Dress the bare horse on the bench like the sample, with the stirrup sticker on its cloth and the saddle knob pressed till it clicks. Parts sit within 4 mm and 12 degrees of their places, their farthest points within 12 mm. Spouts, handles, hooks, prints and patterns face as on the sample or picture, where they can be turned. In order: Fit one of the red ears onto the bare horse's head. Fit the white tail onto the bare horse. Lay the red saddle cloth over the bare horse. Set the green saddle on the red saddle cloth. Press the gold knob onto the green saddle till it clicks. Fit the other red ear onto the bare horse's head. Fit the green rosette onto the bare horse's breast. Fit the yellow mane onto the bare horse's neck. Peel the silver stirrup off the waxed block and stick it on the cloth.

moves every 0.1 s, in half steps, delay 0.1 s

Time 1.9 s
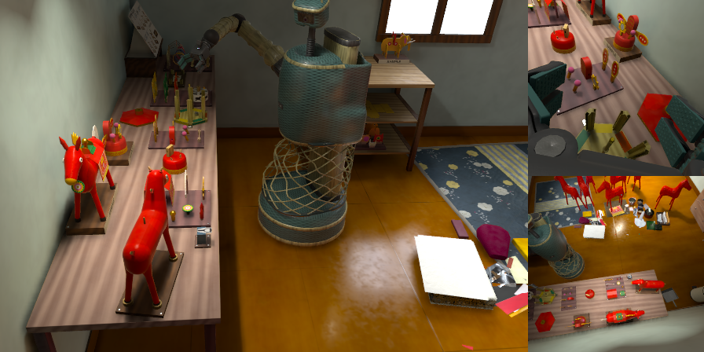C532 R410716840454551427417506556112e466697998

hold
R502498499
R502488499e500488500
R502476499e500476500
R501466497e500464500
R501458497e500460500
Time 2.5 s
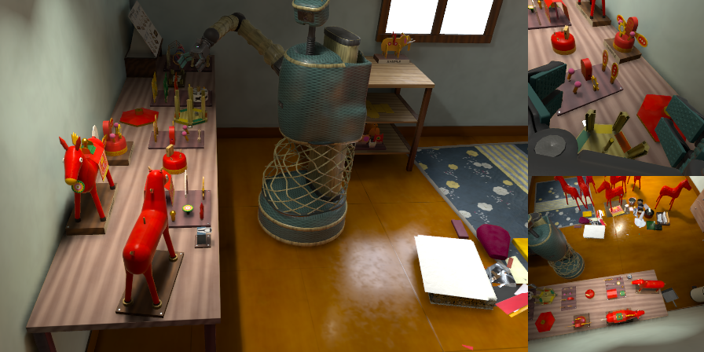C532 R410713840454551427417506556112e466694998

R500448500e500456500
R500450500e500456500
R500456500e500456500
R501456497e500454500
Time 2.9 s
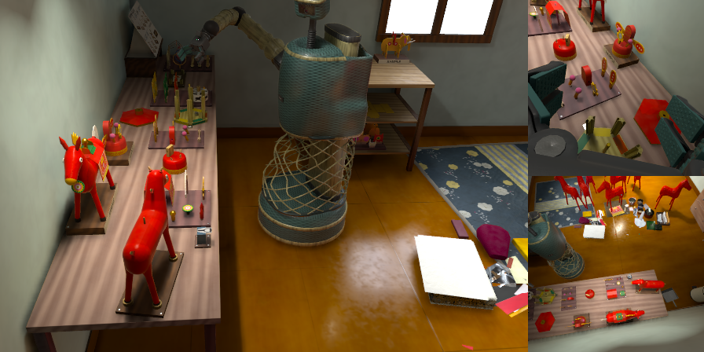C532 R410702840454551427417506556112e466683998

R502454499e500456500
R502456499e500458500
R500458500e500458500
R499458498e500456500
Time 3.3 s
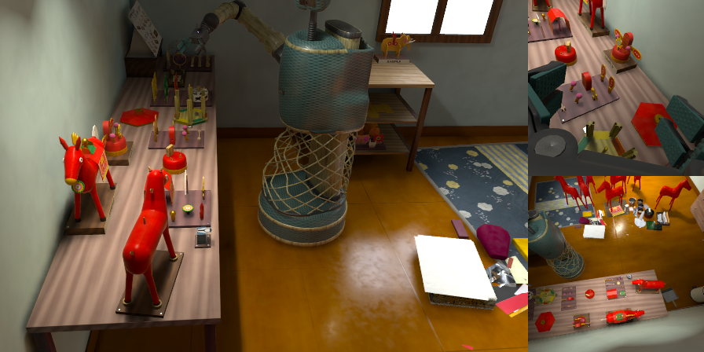C532 R410694840454551427417506556112e466675998

R501456497e500456500
R502460499e500460500
R502456499e500458500
R500458500e500458500
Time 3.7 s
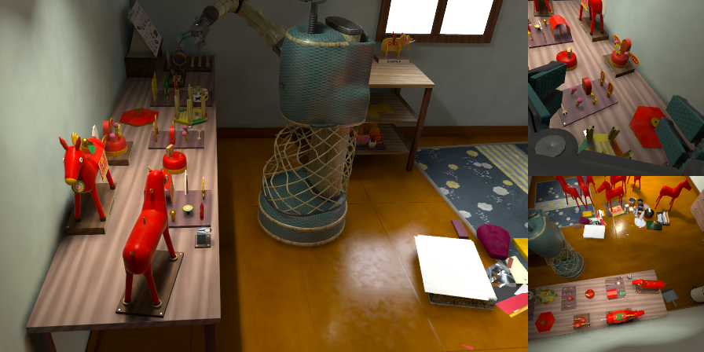C532 R410684840454551427417506556112e466664998

R502458499e500458500
R502458499e500458500
R502456499e500456500
R499458498e500456500
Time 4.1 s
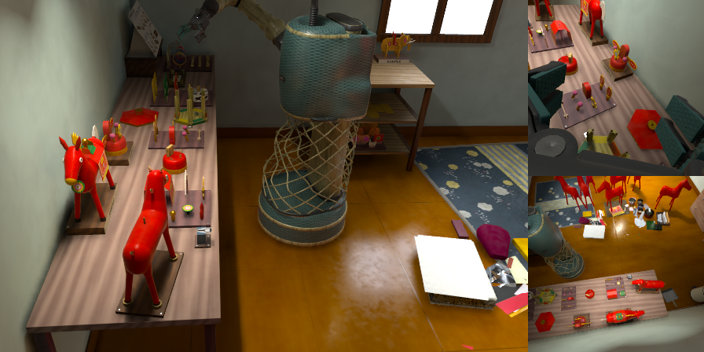C532 R410674840454551427417506556112e466655998

R499466498e500460500
R502478499e498470501
R502488499
hold
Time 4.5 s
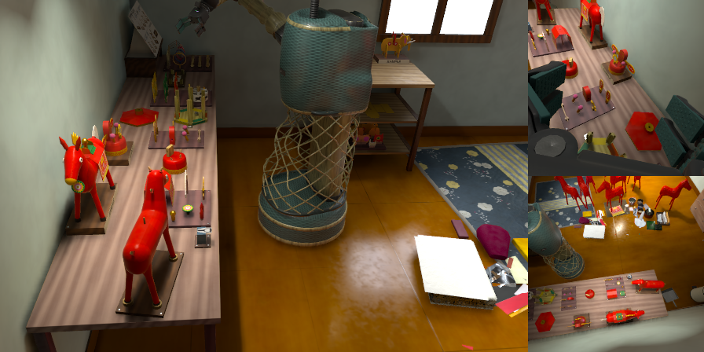C532 R410668839454551427417506556112e465649998

hold
hold
hold
hold
B500500504
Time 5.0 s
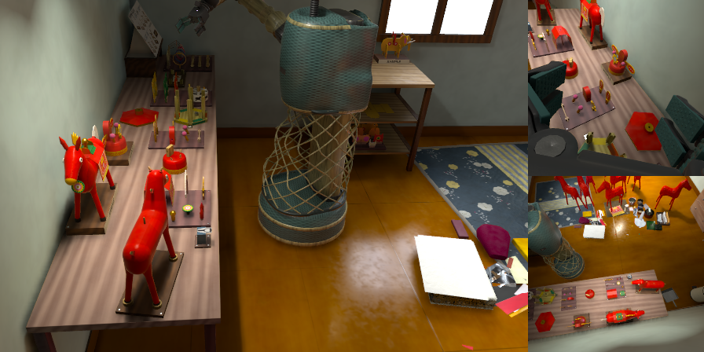C532 R410668840454551427417506556112e465648998

B500500512
B500500520
B500500527
B500500535
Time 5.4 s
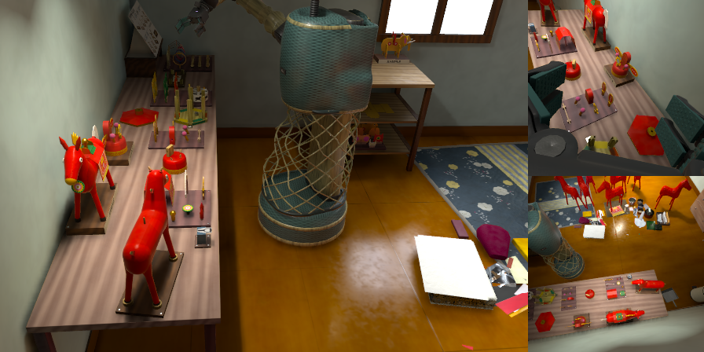C532 R410668834457551426416506553112e461648994

R501498497 B500500542
B500500548
R501500495 B500500554
B500500560
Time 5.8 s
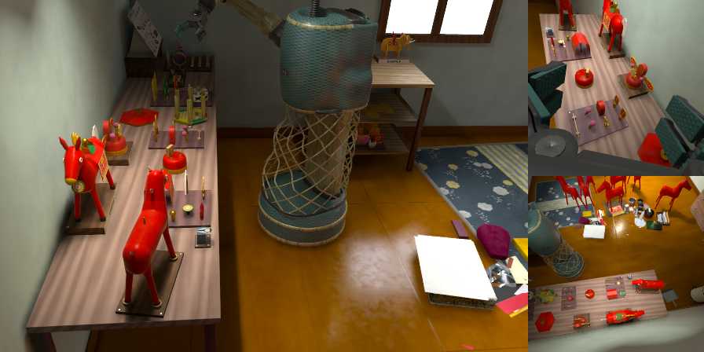C532 R414668810468551420409506541112e439648972

B500500566
B500500570
B500500575
B500500578
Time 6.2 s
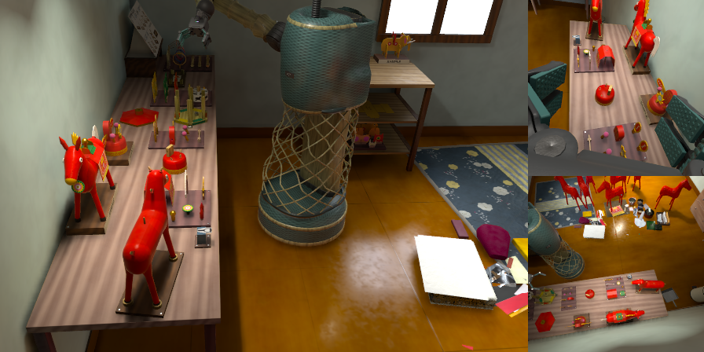C532 R426668778484551415403506522112e417648941

R503498498 B500500581
B500500582
B500500583
B500500583
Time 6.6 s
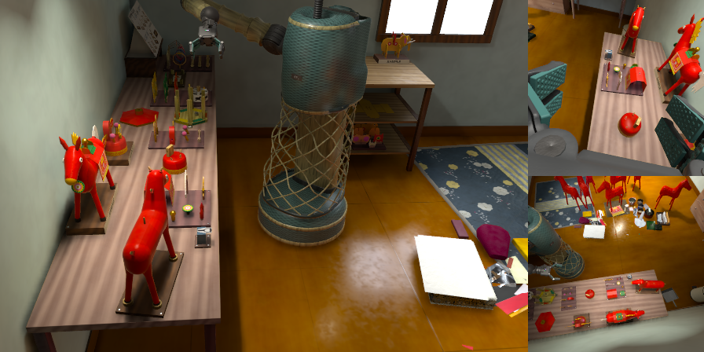C532 R449668743505551414400506498112e401647898

B500500584
B500500583
B500500581
B500500578
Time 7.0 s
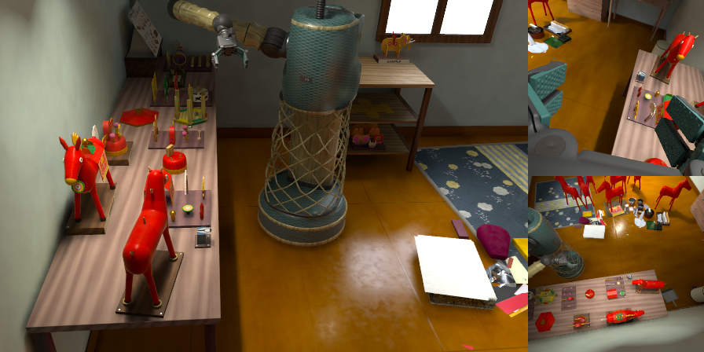C532 R481668714527551418404506473112e395647853

B500500575
B500500572
B500500566
B500500561
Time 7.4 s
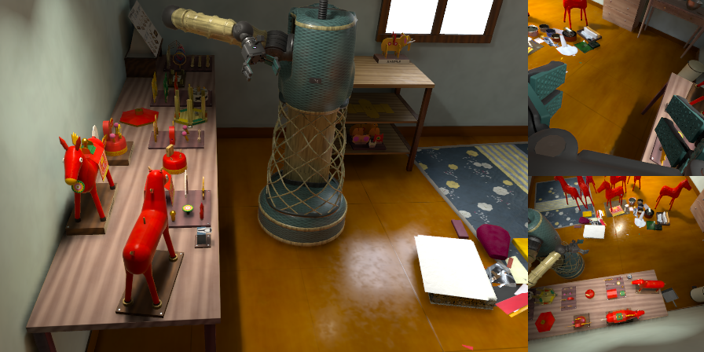C532 R514668696544551426412506452112e399647813

R499498503 B500500556
B500500551
R500500500 B500500544
B500500536
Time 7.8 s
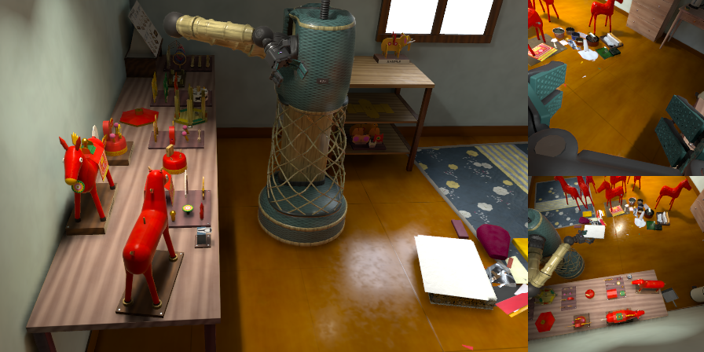C532 R540668688555551434421506439112e407648786

B500500529
R498498501 B500500521
B500500514
R498500501
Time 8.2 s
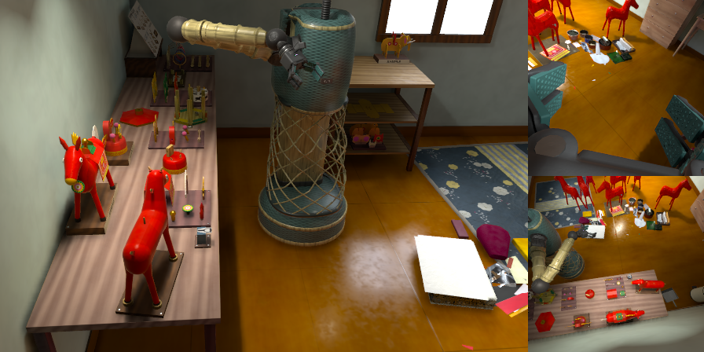C532 R553668685560551439427506432112e412648775

R499500503 B502500501
B506500499
B510500499
B514500499
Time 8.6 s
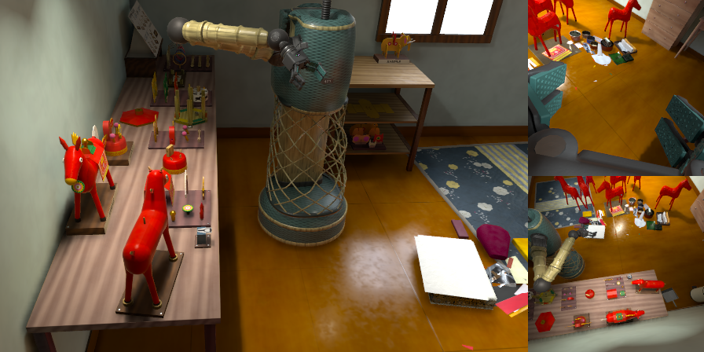C532 R554667684561551439427506432112e413648772

B518500500
B523500500
B527500500
B531500499
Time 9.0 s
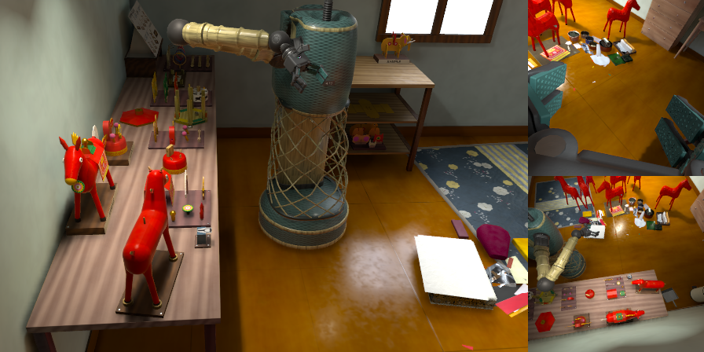C532 R555667677561551439427506432112e414648766

B535500499
B539500499
B543500500
B547500500
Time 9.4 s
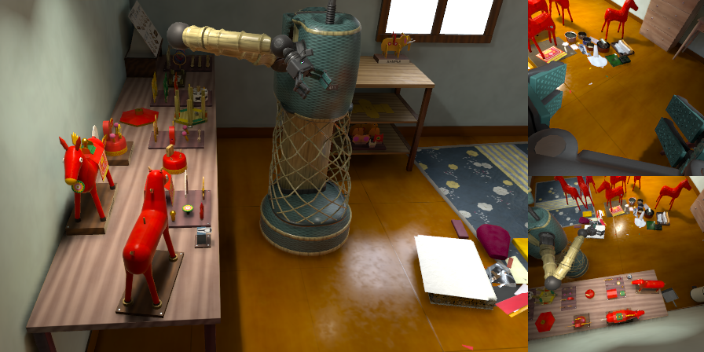C532 R558667660561551439427506432112e417648747

B550500500
B553500499
B556500499
B560500499
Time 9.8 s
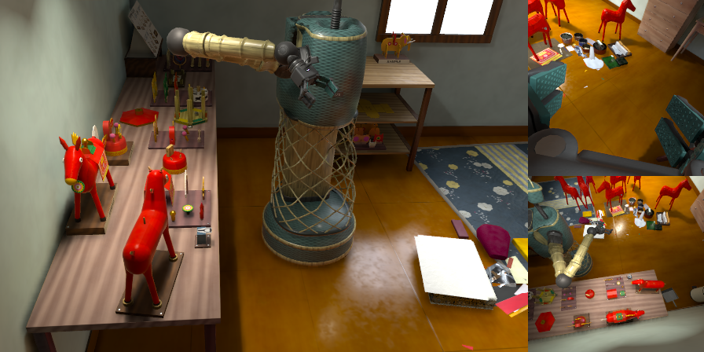C532 R561668638561551439427506432112e420648725

B562500499
B564500499
B566500500
B568500500
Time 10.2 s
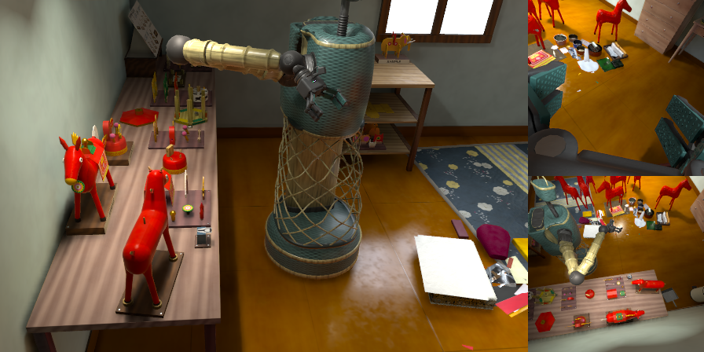C532 R565668611561551439427506432112e424648698

B570500499
B572500499
B574500499
B574500499
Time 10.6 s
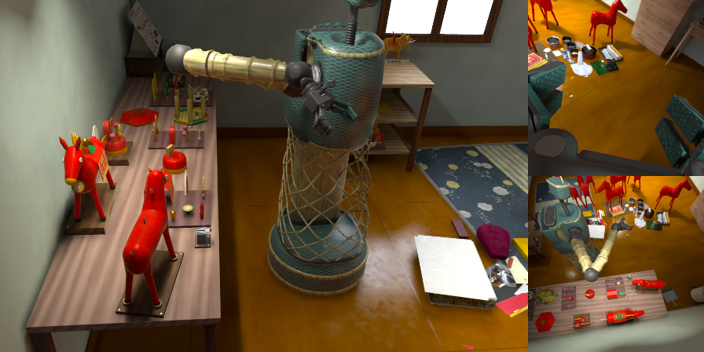C532 R569668581560551439426506433112e429648667

B575500499
B576500499
B575500499
B576500499
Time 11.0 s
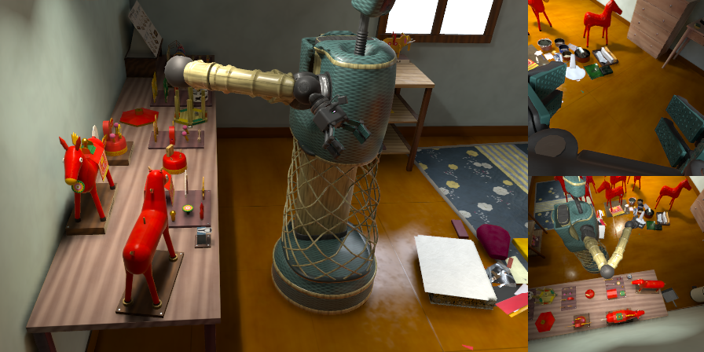C532 R574668549560551439426506433112e434648636

R501498502 B576500499
B576500499
B576500499
B573500499
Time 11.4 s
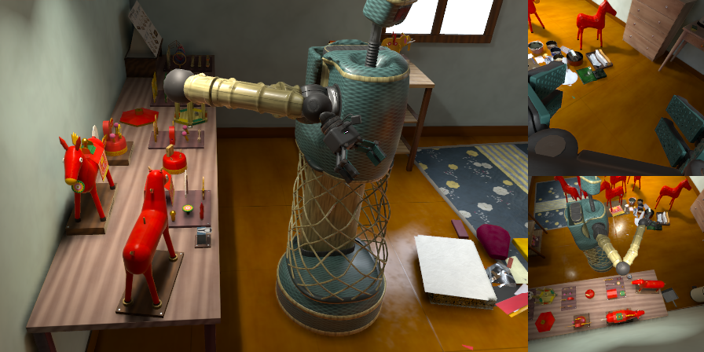C532 R579668516560551439426506433112e439648604

B572500500
B571500500
B571500499
B568500499
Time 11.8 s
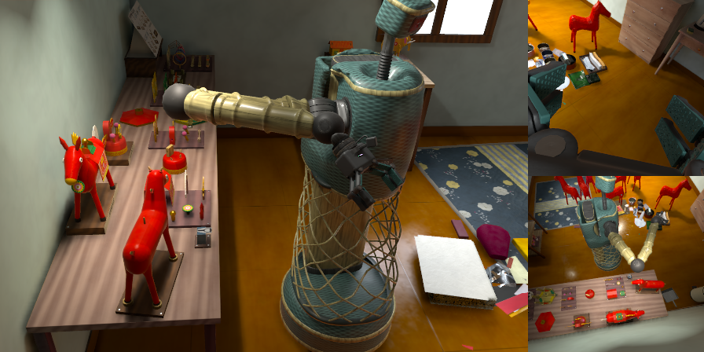C532 R583667485560551438426506433112e443648573

B566500499
B562500499
B561500499
B558500500
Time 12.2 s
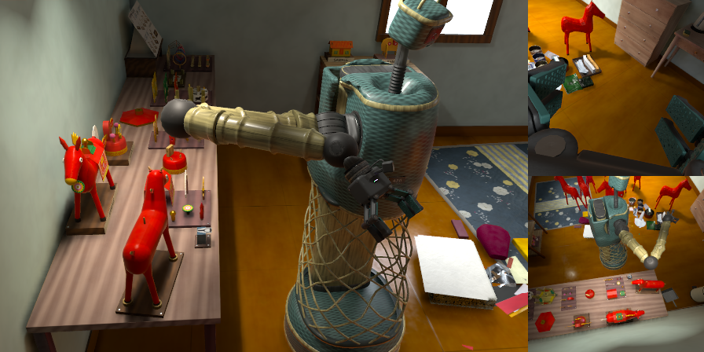C532 R587667458560551438426506433112e447648546

B555500500
B552500499
B549500499
B545500500
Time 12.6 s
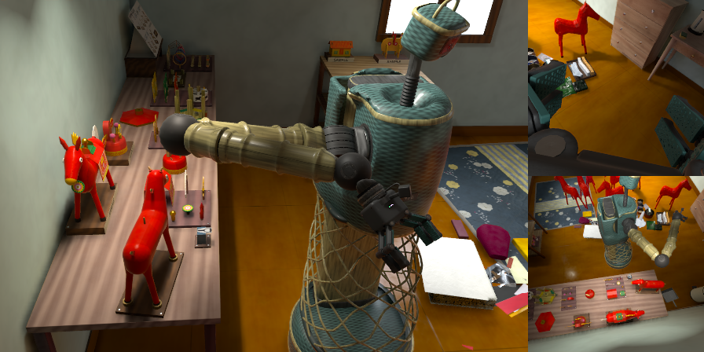C532 R590668434560551438426506433112e450648524

B541500500
B537500499
B533500499
B530500500
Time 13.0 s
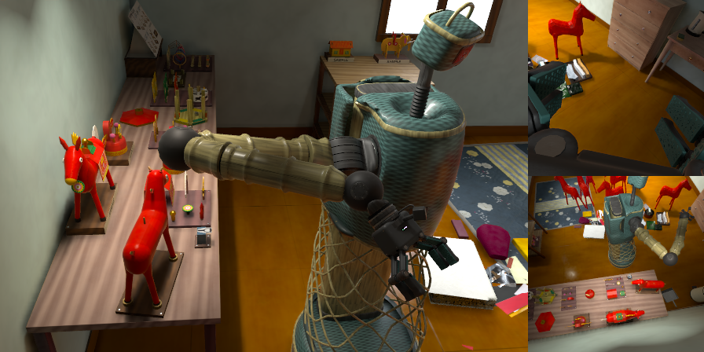C532 R592668417560551438426506433112e452648508

B526500500
B522500500
B517500500
B512500500
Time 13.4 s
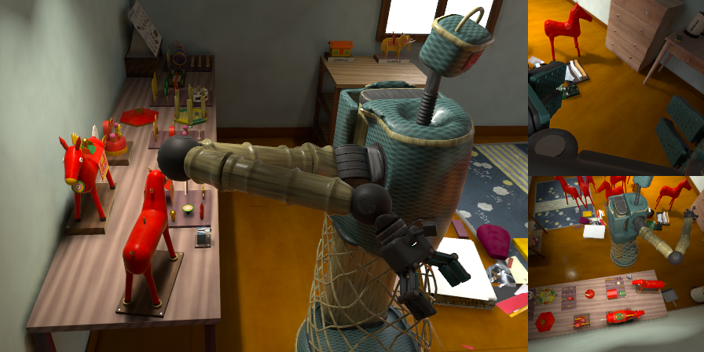C532 R594668406560551438426506433112e454648498

B508500500
B504500500
B501500498
B500500494
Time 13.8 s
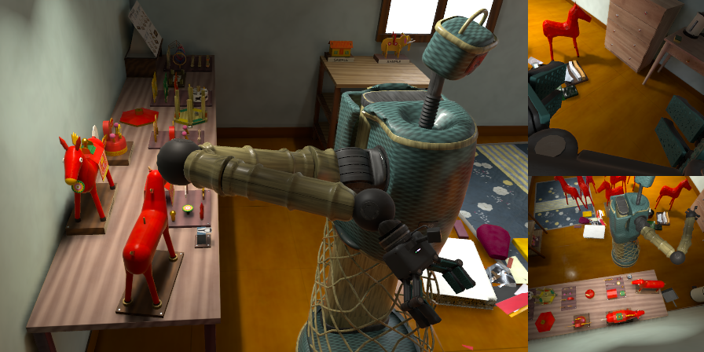C532 R594668404560551438426506434112e454648497

B500500487
B500500481
B500500475
B500500469
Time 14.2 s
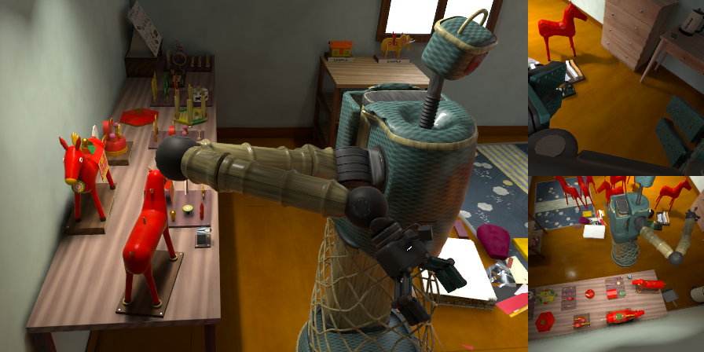C532 R588668405557551436423506436112e452648502

R499498503 B500500463
B500500457
R498500501 B500500452
R500500500 B500500447
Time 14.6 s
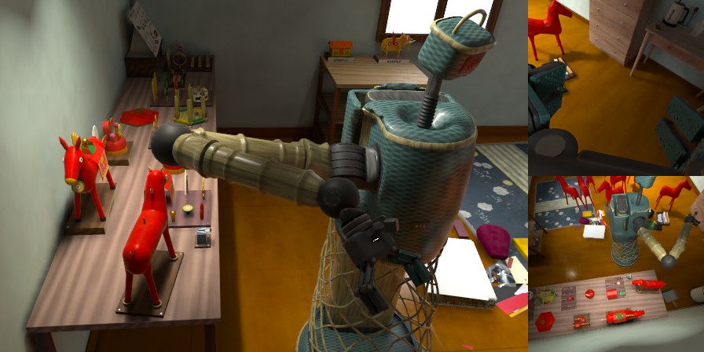C532 R567668411549551429416506446112e443649528

B500500442
B500500437
B500500433
B500500430
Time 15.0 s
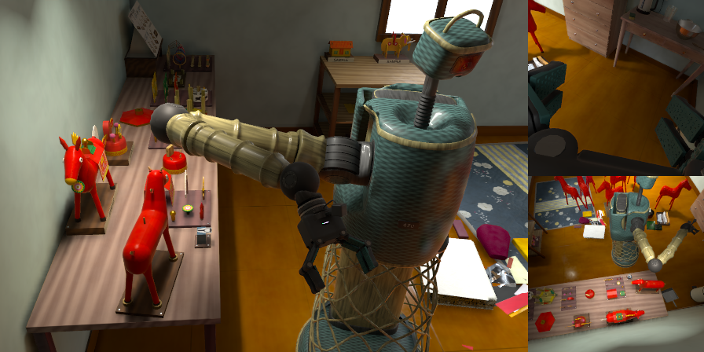C532 R539668423535551422408506462112e438649562

R501500502 B500500427
B500500424
B500500421
B500500418
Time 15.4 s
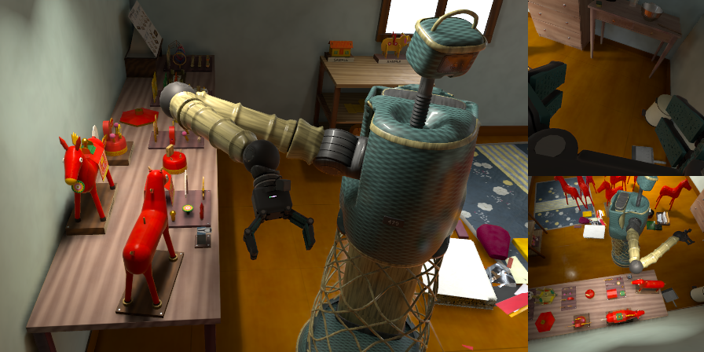C532 R508668446517551416402506484112e441649604

B500500417
B500500416
B500500414
R500498500 B500500414
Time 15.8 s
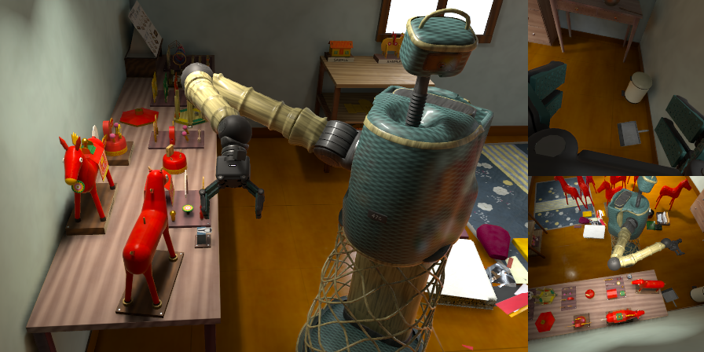C532 R483668473498551414400506506112e451649638

B500500414
B500500415
B500500416
B500500416
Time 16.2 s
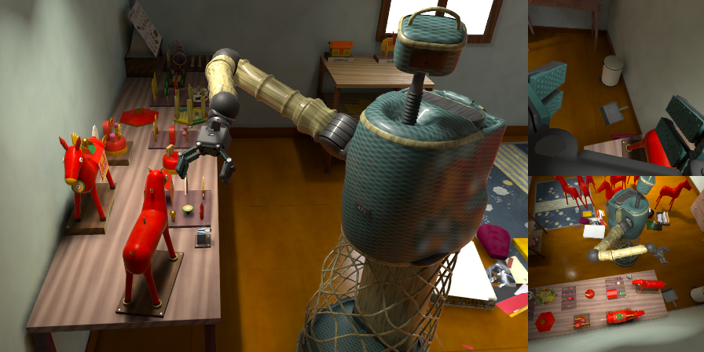C532 R463668512476551417405506531112e474649680

B500500419
B500500422
R502500496 B500500424
B500500427
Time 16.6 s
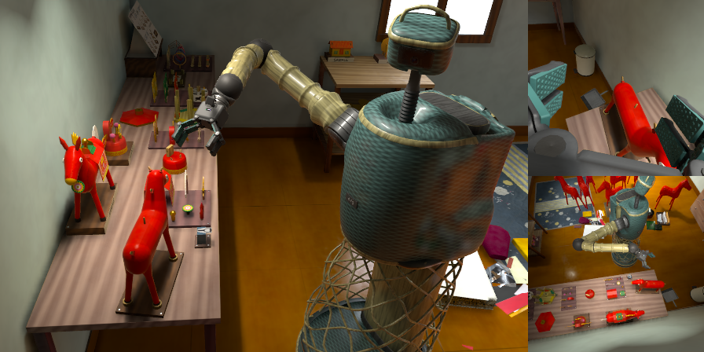C532 R453668558455551427417506556112e513649719

B500500431
B500500435
B500500438
B500500443
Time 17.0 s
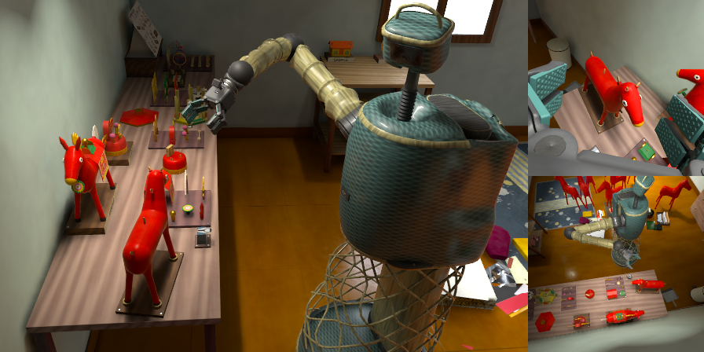C532 R454668593441551438430506571112e545649738

B500500449
R500500496 B500500454
B500500458
B500500464
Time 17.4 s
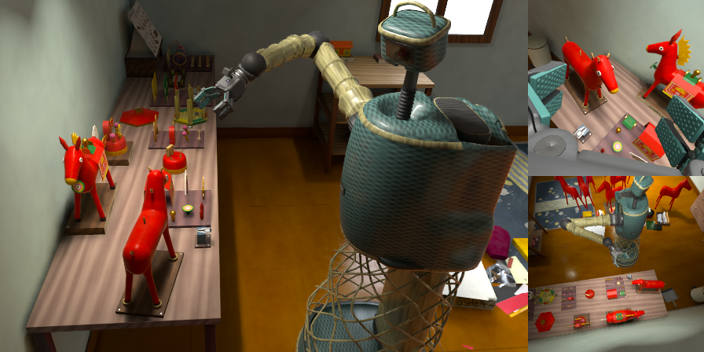C532 R459668617432551447442506581112e569649747

B500500470
R498500497 B500500476
B500500482
R498500497 B500500489
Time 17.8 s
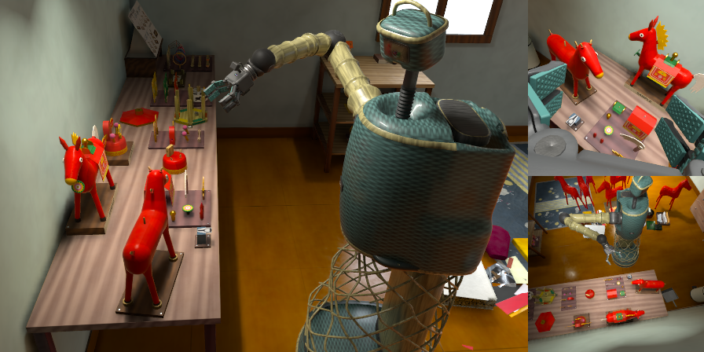C532 R464668631428551453449506586112e582648750

B500500495
hold
hold
R501498497
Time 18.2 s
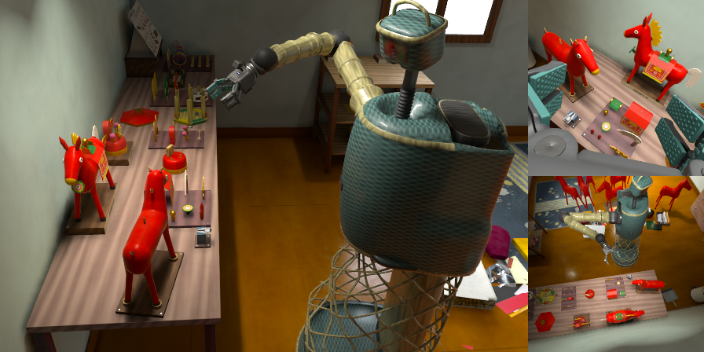C532 R464668633427551455450506587112e584648751

hold
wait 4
R499502498
R496506498502498499500
R495508499503498498500
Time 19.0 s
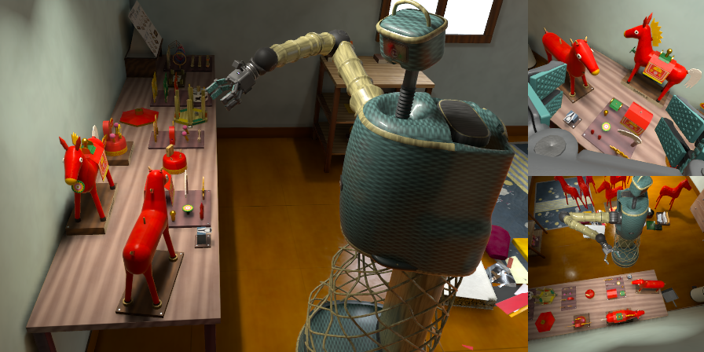C532 R464668633427551454450506587112e584648751

R494510497504498500500e490504499
R494512497506496499500e486508499
R492514498506496499500e486506499
R489516497506496499500e485502497
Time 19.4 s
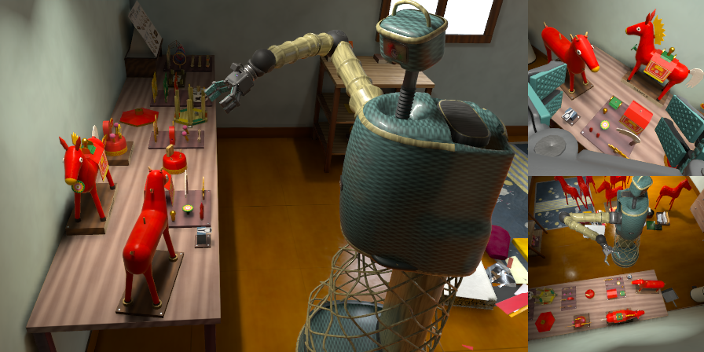C532 R463670633429554455448504585112e581649750

R490520494506494499500e485504497
R490522494508494498500e483506499
R488524495510494497500e477508497
R487526494510492497500e474508495
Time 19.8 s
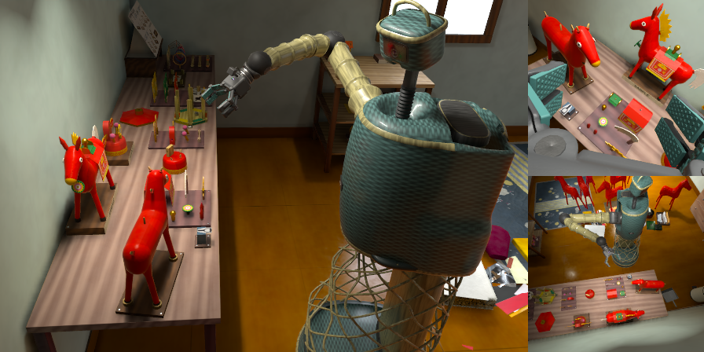C532 R461674632431557455445500584112e578649750

R486530492509490495500e475510496
R486532492510490497500e475510496
R486534492510490497500e472514496
R486536492510490497500e472516496
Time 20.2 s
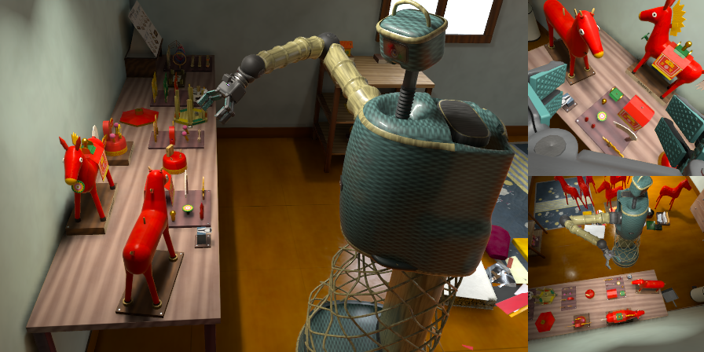C532 R458681631436562454439496579112e572651749

R487538489509488495500e473516497
R487540489509488495500e469520495
R488540488509488495500e469524495
R488542488509486495500e469526495
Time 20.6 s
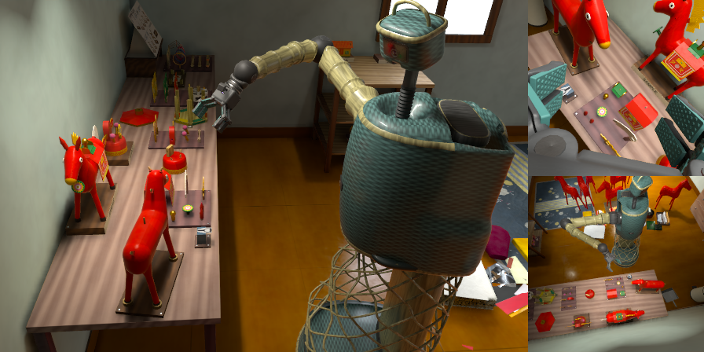C532 R454690629443568453432493573112e564656747

R488544488507484496500e471524494
R490546487507484496500e471528494
R491546485507486496500e467532492
R491546485507486496500e467534492
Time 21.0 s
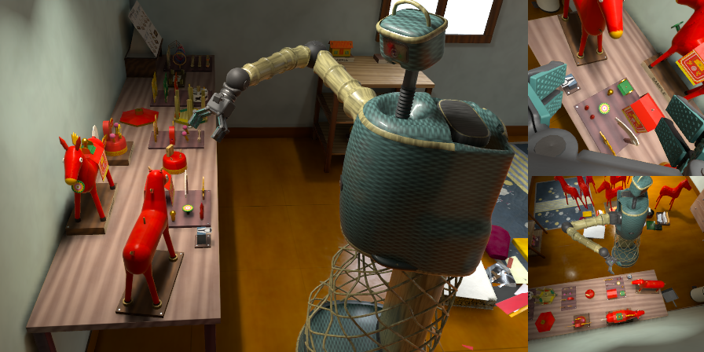C532 R452700626451572451423491564112e557663746

R492548486507484496500e470536492
R495548487504482495500e475536494
R496546486504484495500e474536492
R496546486504484495500e474538492
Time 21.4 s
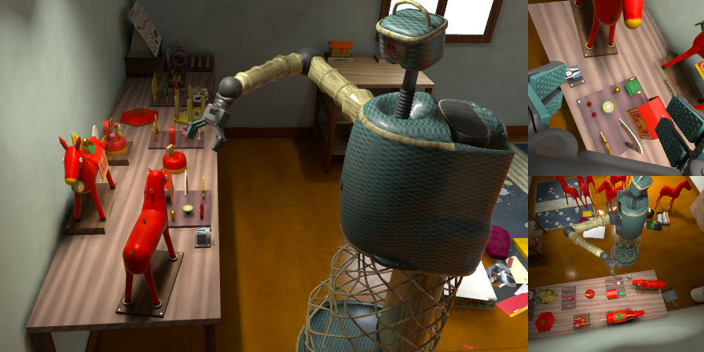C532 R451710623460576448416492553112e551670744

R498546485502484496500e476542491
R498546485501484497500e483540494
R499546487501484497500e482540492
R501544486501484497500e482542492
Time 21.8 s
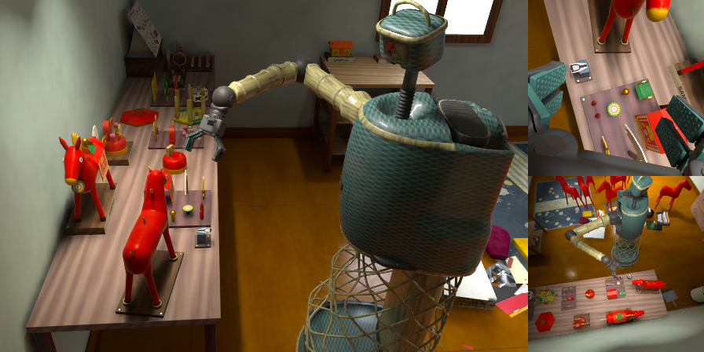C532 R450719621467578446410493544112e548677743

R502542487501486497500e486540492
R504542486500486496500e486540492
R503538489498488497500e488538491
R503536489499488498500e492532495
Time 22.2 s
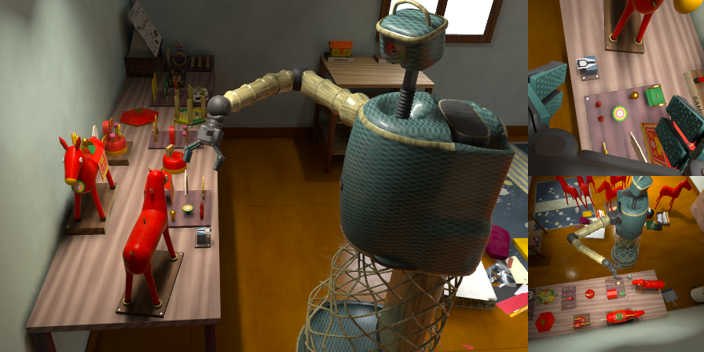C532 R451729618476578443406496533112e544686741

R504534491499488498500e490536492
R504530491499490498500e495530496
R504530491496490498500e493530492
R506528490496490498500e498530497
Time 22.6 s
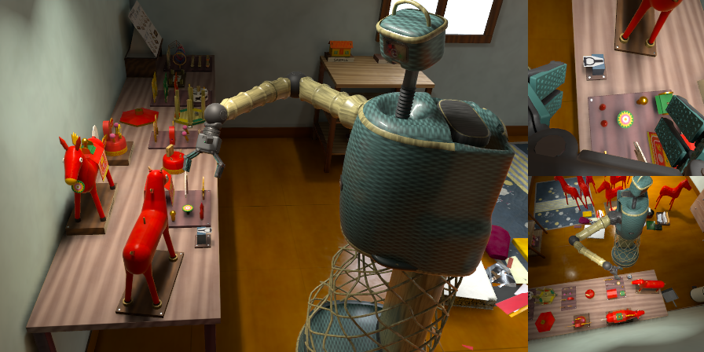C532 R451737616483578440403498524112e542694739

R505524492499492498500e498526497
R504520495499494498500e497522495
R503516494497494499500e497518495
R502514496e501518497
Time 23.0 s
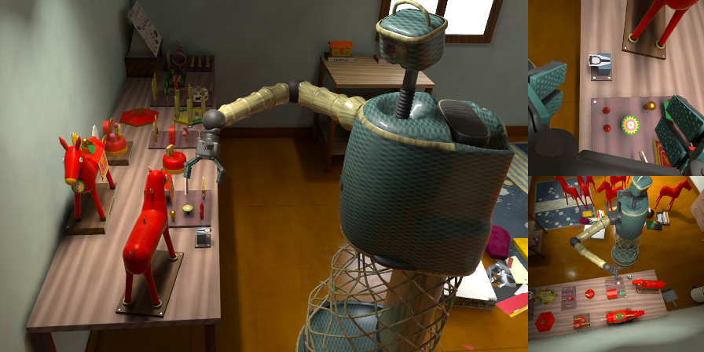C532 R452742614488577437402500518112e541699738

R502514496500496500500
R502510496
R501504497500498500500
R502502499
